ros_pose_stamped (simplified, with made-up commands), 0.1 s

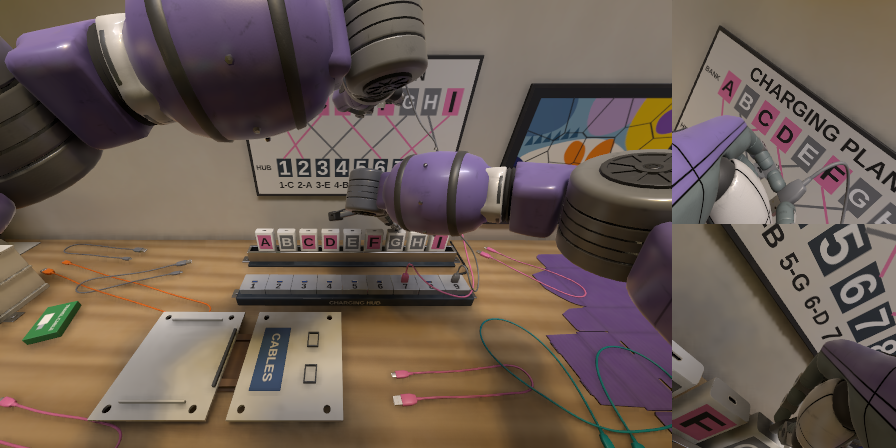R 697 -148 114, 13 -45 -88, 95 -20 24, 0, tips 9 47 121, 17 59 125, 6 45 63, -10 43 56. L 650 -81 396, 67 -61 -42, -67 -74 0, 4, tips 18 -33 106, 18 -59 107, 6 -45 63, -10 -43 56. Base. Head 0 33. Camera 198 0 442, 84 0 -54, 0 -100 0
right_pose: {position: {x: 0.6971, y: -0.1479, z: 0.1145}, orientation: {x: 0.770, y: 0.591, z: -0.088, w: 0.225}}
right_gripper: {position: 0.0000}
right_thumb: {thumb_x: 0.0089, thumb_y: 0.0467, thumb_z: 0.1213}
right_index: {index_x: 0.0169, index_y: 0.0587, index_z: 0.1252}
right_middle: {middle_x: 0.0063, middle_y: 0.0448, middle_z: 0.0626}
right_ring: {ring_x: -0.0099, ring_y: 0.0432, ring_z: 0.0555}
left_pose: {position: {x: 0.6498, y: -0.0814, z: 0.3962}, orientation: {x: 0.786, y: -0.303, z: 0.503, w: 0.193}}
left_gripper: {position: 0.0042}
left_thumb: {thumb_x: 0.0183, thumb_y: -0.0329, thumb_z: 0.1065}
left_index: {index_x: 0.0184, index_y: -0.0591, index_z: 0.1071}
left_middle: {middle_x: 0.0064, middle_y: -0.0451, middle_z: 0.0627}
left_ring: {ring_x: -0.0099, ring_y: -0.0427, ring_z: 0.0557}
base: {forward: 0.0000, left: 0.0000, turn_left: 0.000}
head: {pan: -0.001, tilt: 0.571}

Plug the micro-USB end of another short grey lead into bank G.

right_pose: {position: {x: 0.6954, y: -0.1487, z: 0.1008}, orientation: {x: 0.791, y: 0.560, z: -0.092, w: 0.230}}
right_thumb: {thumb_x: 0.0186, thumb_y: 0.0707, thumb_z: 0.1090}
right_index: {index_x: 0.0210, index_y: 0.0299, index_z: 0.1109}
right_middle: {middle_x: 0.0063, middle_y: 0.0448, middle_z: 0.0625}
left_pose: {position: {x: 0.6510, y: -0.0817, z: 0.3955}, orientation: {x: 0.786, y: -0.303, z: 0.503, w: 0.193}}
left_gripper: {position: 0.0000}
left_thumb: {thumb_x: 0.0193, thumb_y: -0.0419, thumb_z: 0.1025}
left_index: {index_x: 0.0201, index_y: -0.0501, index_z: 0.1020}
left_middle: {middle_x: 0.0064, middle_y: -0.0447, middle_z: 0.0628}
left_ring: {ring_x: -0.0099, ring_y: -0.0427, ring_z: 0.0556}
base: {forward: 0.0000, left: -0.0001, turn_left: 0.000}
